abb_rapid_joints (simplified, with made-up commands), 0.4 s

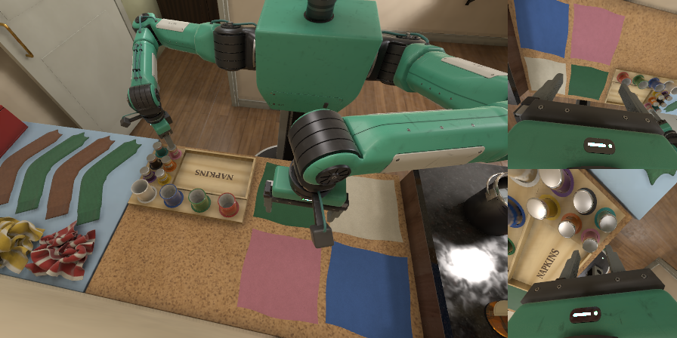R joints 107 117 -114 138 79 -90 66, 272 -488 115, 0 0 -100, -68 -74 0, 50. L joints 112 16 -91 85 -69 97 -110, 584 4 372, -1 0 -100, 0 -100 0, 110. Torso joints 625. Base. Camera 772 -40 817, -51 -12 -85, -18 98 -3
T_ROB_R: MoveAbsJ [107.0,116.7,-113.8,138.4,78.6,-89.8,66.0], v10, fine, tool0;
T_ROB_R: g_MoveTo 49.6;
T_ROB_L: MoveAbsJ [112.0,16.2,-90.6,85.0,-69.4,97.2,-109.9], v10, fine, tool0;
T_ROB_L: g_MoveTo 110.0;
Set_torso [625.3];
Set_base [0.0,0.0,0.0];

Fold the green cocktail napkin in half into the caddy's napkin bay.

T_ROB_R: MoveAbsJ [107.0,116.3,-114.1,138.2,78.6,-89.7,66.2], v300, fine, tool0;
T_ROB_L: MoveAbsJ [111.8,16.1,-90.7,84.5,-69.5,97.2,-110.3], v300, fine, tool0;
Set_base [-78.9,-14.3,0.0];
